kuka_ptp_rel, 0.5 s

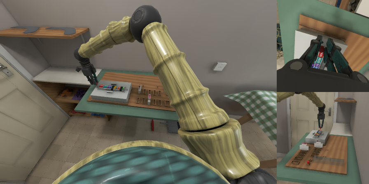R joints 119 -7 49 72 -44 -64 -14, 793 224 131, -1 -1 -100, 94 -33 0, 16. Torso joints 599. Base. Head -12 46. Camera 129 -15 628, 68 -14 -72, -21 -98 0

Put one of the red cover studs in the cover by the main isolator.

PTP_REL {A1 -0.92, A2 -0.67, A3 -0.59, A4 -0.62, A5 0.02, A6 0.92, A7 0.41}
GRIP(0.0)
